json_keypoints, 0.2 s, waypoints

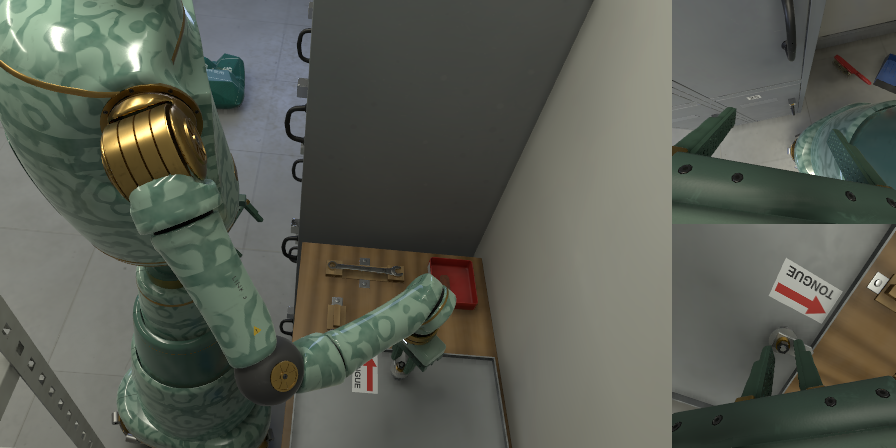R 401 -357 932, 0 0 -100, -39 92 0, 24. L 187 192 688, 54 -22 -81, -62 -76 -21, 110. Base. Camera 69 -761 1888, 23 60 -76, 96 -26 9
{"right": {"points": [400.6, -356.9, 1052.3, 409.2, -377.2, 932.2, 391.9, -336.5, 932.3]}, "left": {"points": [122.3, 218.2, 785.5, 146.9, 143.0, 674.2, 227.1, 241.7, 701.3]}, "base": [0.0, 0.0, 0.000]}

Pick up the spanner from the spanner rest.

{"right": {"points": [396.2, -339.4, 1064.1, 413.0, -361.9, 944.7, 386.7, -319.0, 943.6]}, "left": {"points": [122.3, 218.2, 785.5, 146.8, 143.1, 674.2, 227.1, 241.7, 701.3]}, "base": [0.1, 0.0, 0.000]}
